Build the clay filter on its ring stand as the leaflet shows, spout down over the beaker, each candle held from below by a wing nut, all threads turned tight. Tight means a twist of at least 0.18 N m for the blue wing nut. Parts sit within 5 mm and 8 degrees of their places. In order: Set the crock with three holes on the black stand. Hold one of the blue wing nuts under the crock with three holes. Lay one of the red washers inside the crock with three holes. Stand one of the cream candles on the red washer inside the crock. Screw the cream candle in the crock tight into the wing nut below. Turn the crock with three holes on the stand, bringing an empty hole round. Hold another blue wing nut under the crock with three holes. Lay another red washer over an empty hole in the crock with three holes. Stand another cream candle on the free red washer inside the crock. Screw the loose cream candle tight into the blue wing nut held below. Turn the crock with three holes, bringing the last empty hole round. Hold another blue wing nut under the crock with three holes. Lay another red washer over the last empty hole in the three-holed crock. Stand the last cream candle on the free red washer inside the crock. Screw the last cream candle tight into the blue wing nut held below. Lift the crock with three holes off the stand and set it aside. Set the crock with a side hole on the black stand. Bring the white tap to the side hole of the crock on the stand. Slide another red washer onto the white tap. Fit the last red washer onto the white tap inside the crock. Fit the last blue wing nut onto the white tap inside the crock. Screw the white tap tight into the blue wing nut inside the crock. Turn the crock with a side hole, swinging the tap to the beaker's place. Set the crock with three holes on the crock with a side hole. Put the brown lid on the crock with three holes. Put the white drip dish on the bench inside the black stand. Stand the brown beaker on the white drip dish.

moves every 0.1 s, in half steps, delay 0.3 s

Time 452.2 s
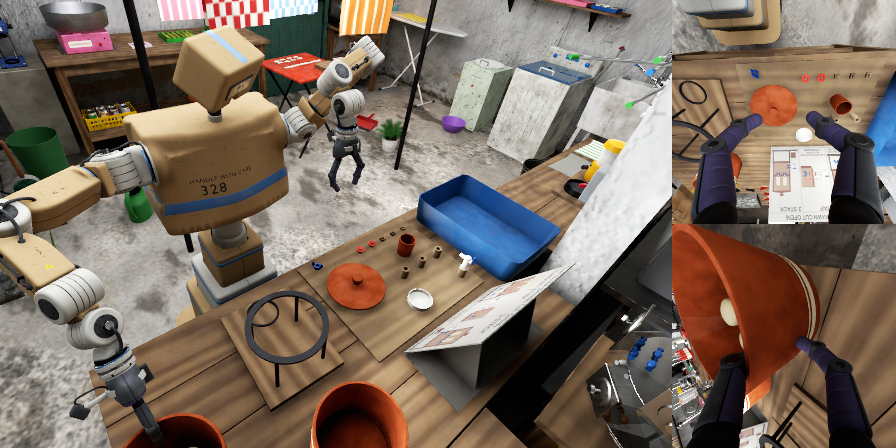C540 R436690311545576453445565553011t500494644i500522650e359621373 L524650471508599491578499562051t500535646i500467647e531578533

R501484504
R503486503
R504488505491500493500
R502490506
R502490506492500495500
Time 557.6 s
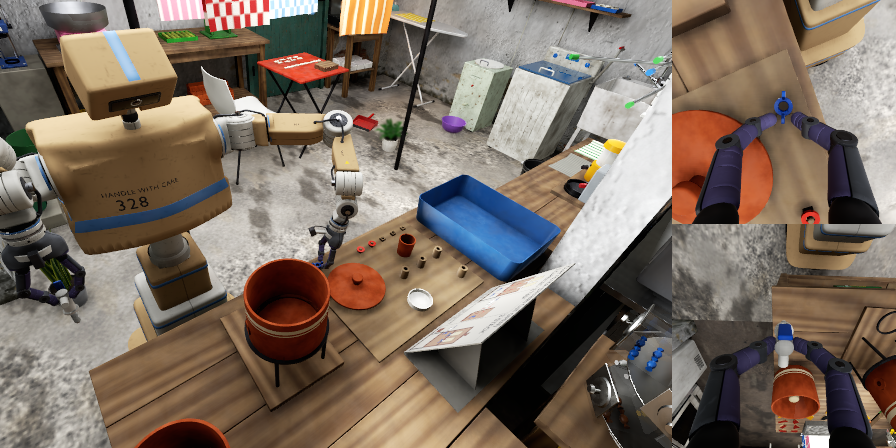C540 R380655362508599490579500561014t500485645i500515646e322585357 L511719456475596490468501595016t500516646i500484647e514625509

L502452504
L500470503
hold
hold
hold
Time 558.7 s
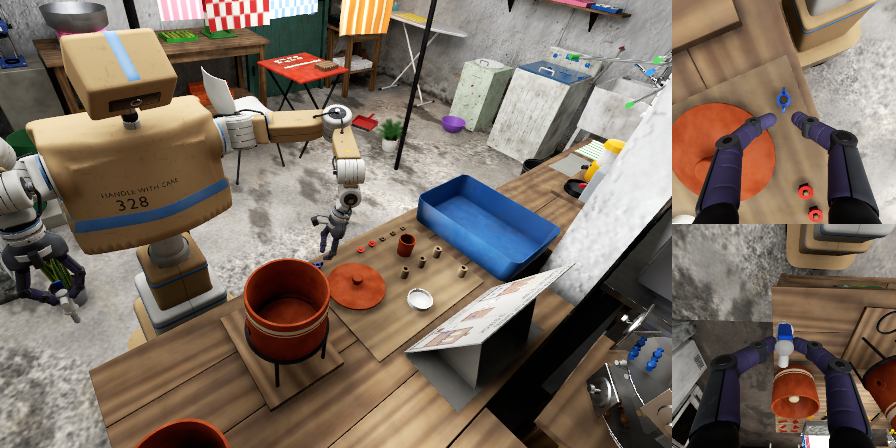C540 R380655362508599490579500561014t500485645i500515646e322585357 L512709456475596490468501595034t500526649i500476649e514622512

Lt500517495
hold
hold
R507490498510472495500e486496503 L504476504496514496500t500495500i500505499
R518484495521444490500e472490509 L512460511491530495500t500487500i500511499
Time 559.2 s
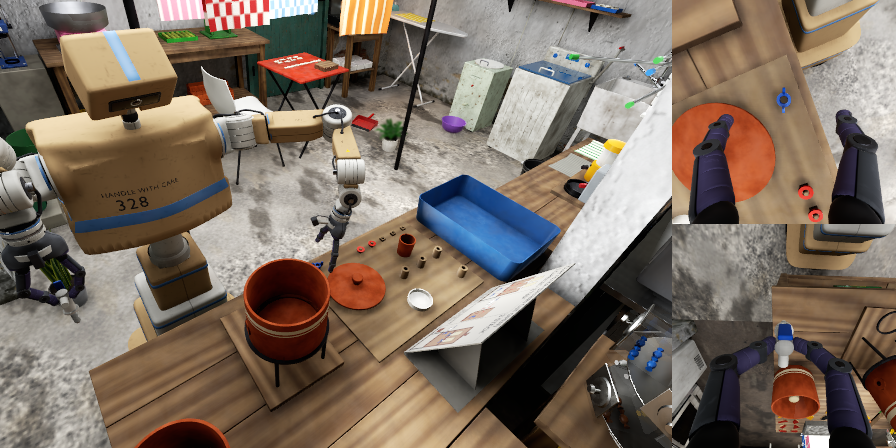C540 R380655362508599490579500561014t500485645i500515646e322585357 L512709456475596490468501595126t500574647i500428647e514622512

R525480494525426482500e469494509 L522466518488548492500i500511500
R527480492525418474500e477510498 L530484523487562488500t500490500i500511500
R528478491523414467500e483524486 L535494524485568486500t500493500i500512500
R527480492520416461500e492532479 L533496523487568488500t500495500i500511500
R525482494517420453500 L529496522488568486500t500495500i500511500
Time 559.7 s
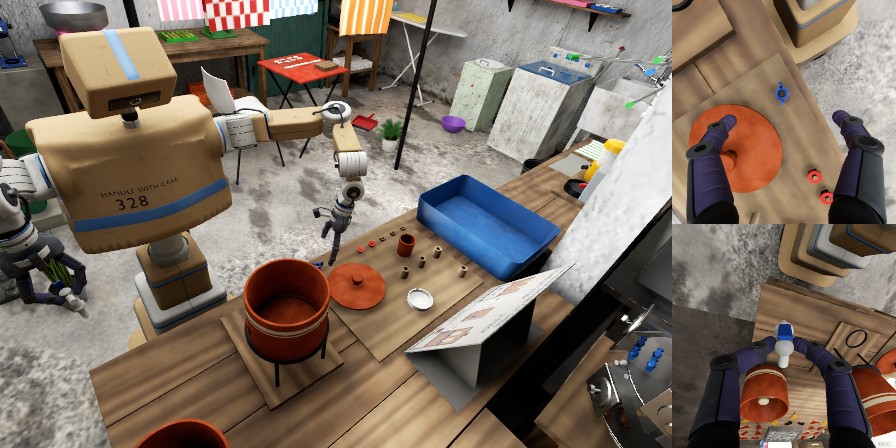C540 R384652362516598509548484586014t500485645i500515646e317584359 L516703459477597490493509599109t500563646i500437647e513619514

R525482494514420447500 L528496523488570486500t500494500i500511498
R524482492510424440500 L529498522488570486500t500493500i500511494
R525484494507430435500 L529500522490570488500t500492500i500512489e500494497
R524484495502436428500 L529500522491572486500t500492499i500513486e500492497
R524484495499442425500 L526498519491570486500t500492496i500511489e499490499
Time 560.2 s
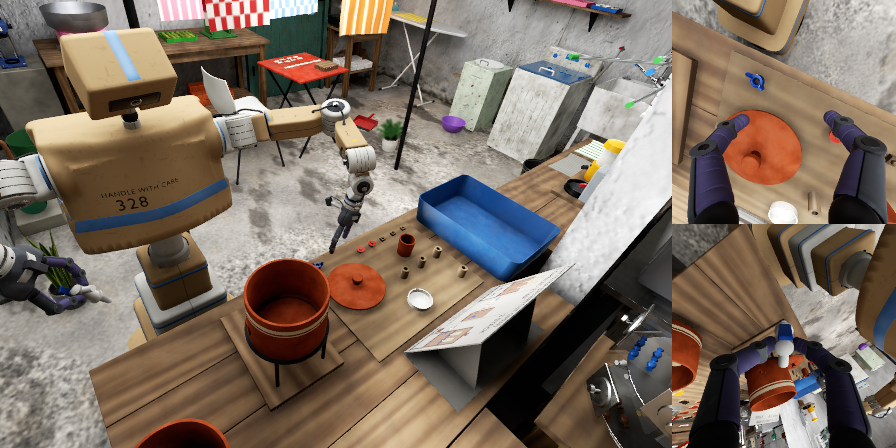C540 R392647360533584544468467589014t500485645i500515646e315592354 L525703465482598490553518583082t500553646i500455646e512619517

R523484497495448421500 L525498521493570487500t500492493i500503494
R524484495491454417500 L526498522493570487500t500492490i500502498
R524482495488462414500 L527498520494570489500t500488487i500502499
R524484498485468411500 L526498519495570487500t500490491
R524484498480476410500 L526498519497570489500t500493500i500508498
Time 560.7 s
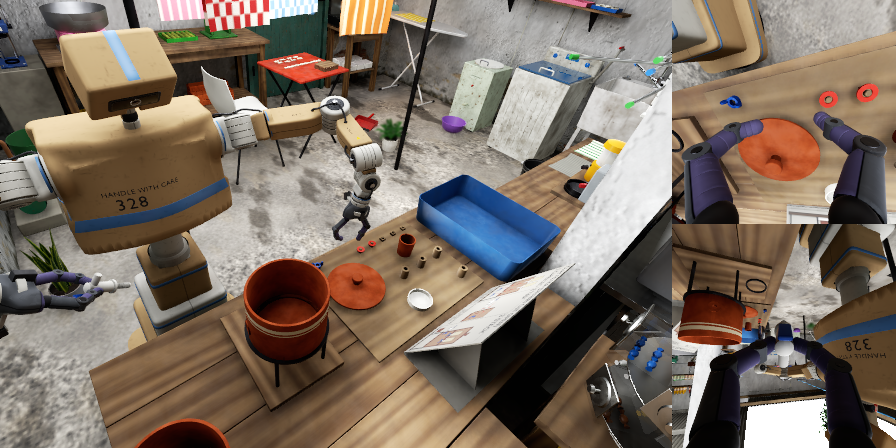C540 R400643359550556566417509555014t500485645i500515646e313604349 L533704470487599492593515532054t500540641i500470631e512618518

R525484496476484409500 L526498522497570489500t500506505i500501500
R527482498472490407500 L526500522497572489500t500502500
R528480499469496407500 L529500522498572490500t500500495i500497501e503506494
R528480499465504409500 L529500522498572490500t500496495e504508490
R530480498461510411500 L529502522500572492500t500497497
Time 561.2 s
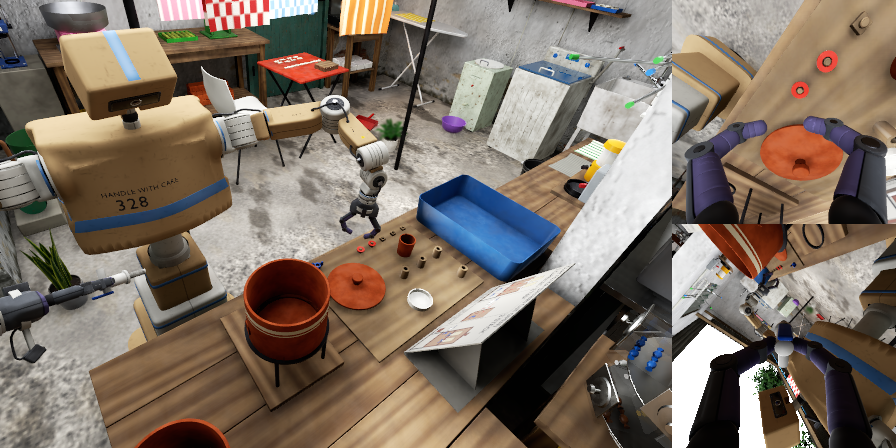C540 R408638358563524574441576526014t500485645i500515646e310619346 L540704475492599494595506470042t500533636i500475630e512617518

R531478499458516413500 L530502523500572492500t500496499i500509497
R533478500455520419500 L530504523503572491500t500499500i500499500
R530478501458522430500 L530506523503572491500i500498500e504508487
R524482501464522444500e518514495 L529510522501570493500e507514487
R513488501481514468500 L523518519503562494500i500498501e505516486
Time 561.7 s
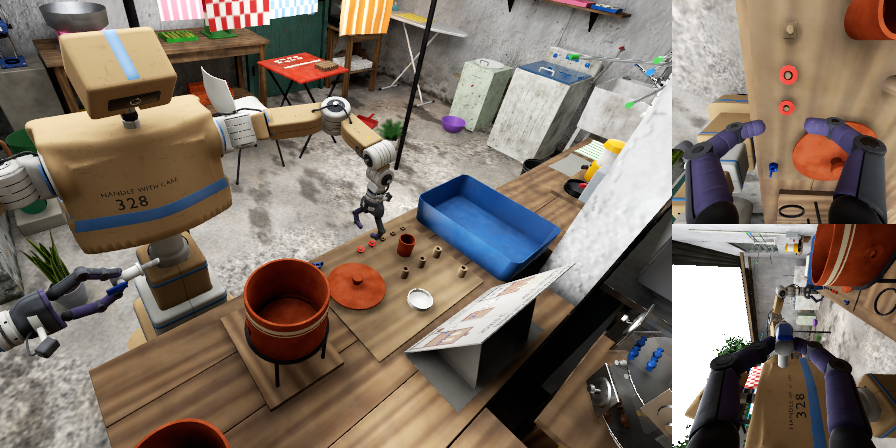C540 R416633357575494566514599493014t500485645i500515646e311629345 L549705481496600496558499419036t500528630i500476629e513618516

R503492503493506487500 L517520514503552494500e505518486
L507512507503532497500
L500502503
hold
hold
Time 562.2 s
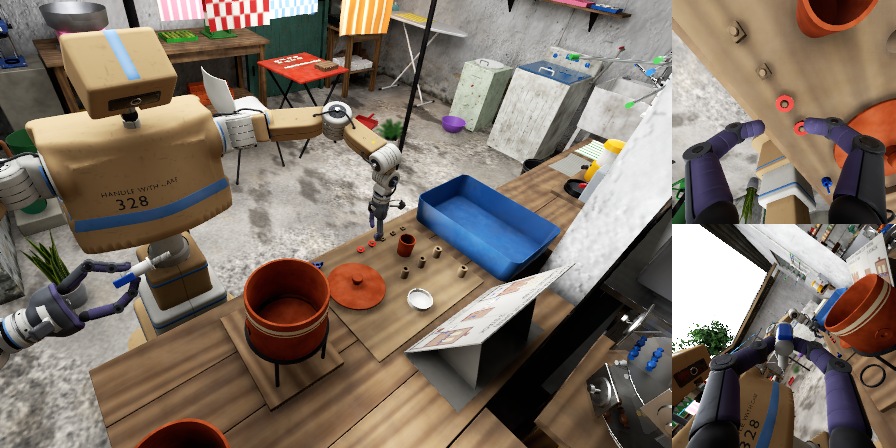C540 R421630357578483560542585469014t500485645i500515646e312630344 L556710485500600500507500400041t500529630i500472631e514621514

hold
hold
R497498500
R493498499
hold
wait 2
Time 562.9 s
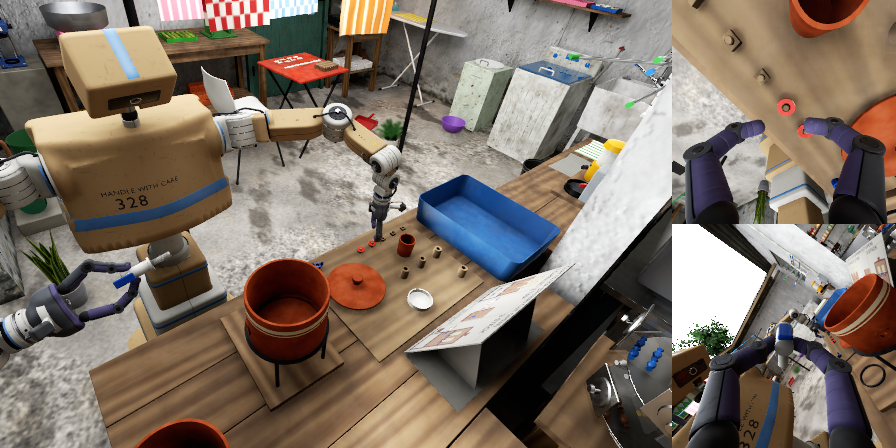C540 R420630356578483560542585469014t500485645i500515646e312630344 L556710485500600500505500400040t500529630i500472631e514621513

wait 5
L496518499
L496540496
L497548494
L497540497
L496530499e503526491
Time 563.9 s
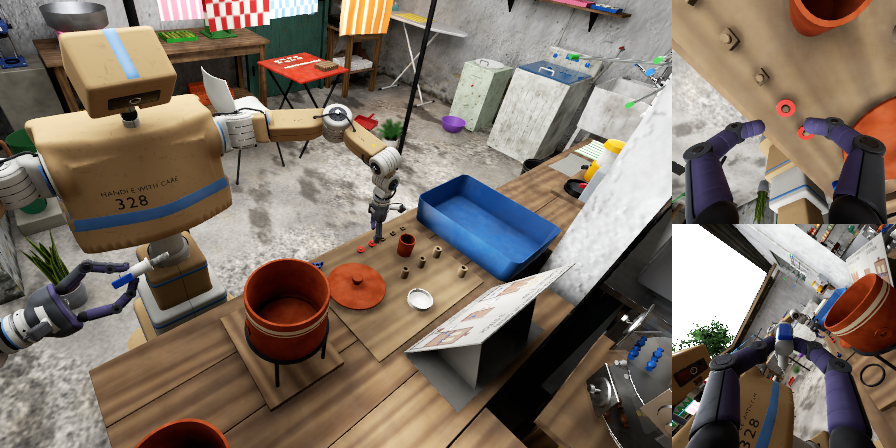C540 R420630356578483560542585469014t500485645i500515646e312630344 L556715485500600500505500400040t500529630i500472631e514623512

L497522500
L497510503
hold
hold
Lt500494500i500505500
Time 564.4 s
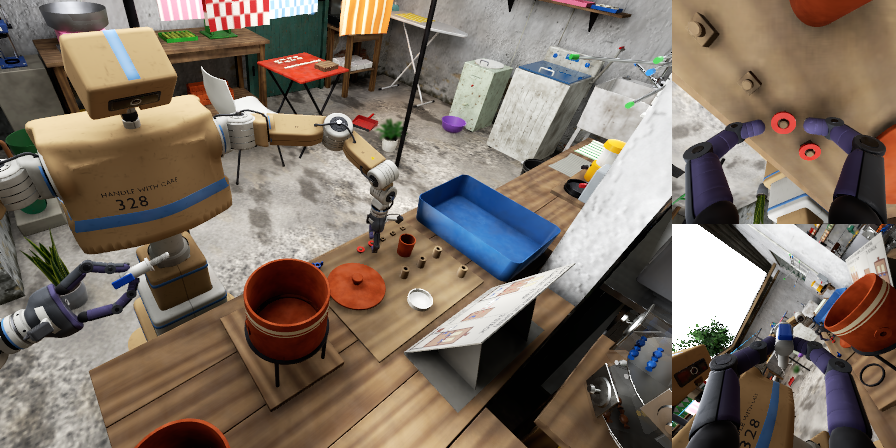C540 R420630356578483559542585469014t500485645i500515646e312631344 L556723484500600500505500400040t500529630i500472631e514628511

hold
Li500505500
Lt500497500i500505500
Li500505500
Lt500498500i500505500
